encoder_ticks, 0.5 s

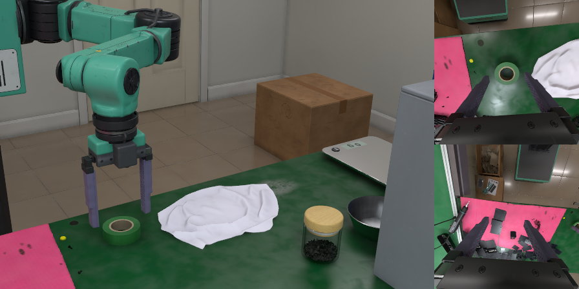R joints -13 125 39 109 130 -97 38, 398 -282 267, 0 0 -100, 0 100 0, 80. L joints 85 44 -86 100 86 -90 56, 501 161 45, 0 0 -100, 0 100 0, 80. Torso joints 620. Camera 1280 -154 523, -77 50 -39, 53 84 2
1906,3474,2490,3288,3531,940,2479,80,3010,2546,1066,3187,3027,1019,2688,80,620

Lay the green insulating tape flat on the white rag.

1906,3474,2490,3288,3531,940,2479,80,2978,2545,1051,3183,2997,1053,2686,80,620
